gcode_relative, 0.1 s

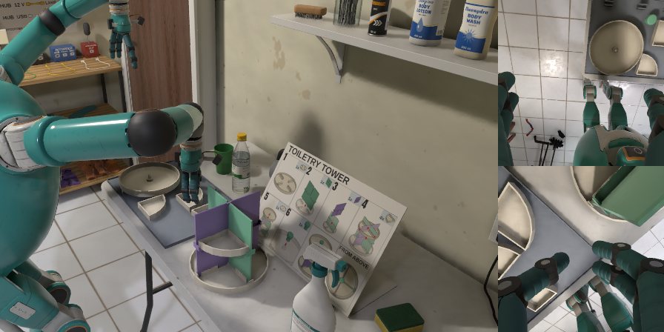R 426 -311 901, -1 -3 -100, -70 -71 3, 23, tips 0 -21 145, 12 19 147, -12 19 146. L 473 186 1164, 0 0 -100, 0 -100 0, 126, tips 0 75 145, 12 -74 147, -12 -74 147. Base. Camera -109 -1228 1571, 55 69 -48, 79 -61 2

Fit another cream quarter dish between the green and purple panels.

T1 G91 G1 X14.5 Y10.6 Z-15.3 A0.1 B-0.1 C0.5 S22.6
